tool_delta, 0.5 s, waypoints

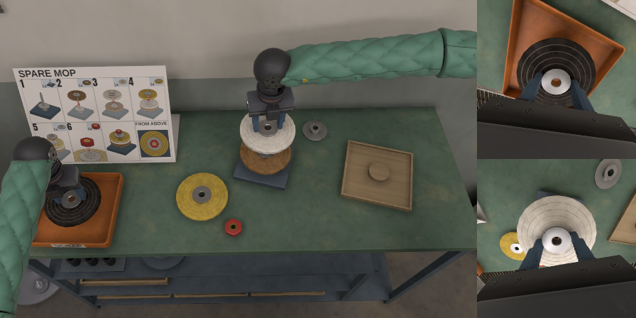R 71 813 620, 0 100 0, 99 0 15, 55. L -467 926 465, 0 100 0, 99 0 15, 55. Camera 1007, -1 85 53, 100 1 0

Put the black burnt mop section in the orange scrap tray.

R500500554500500500490 L500500538500500500490
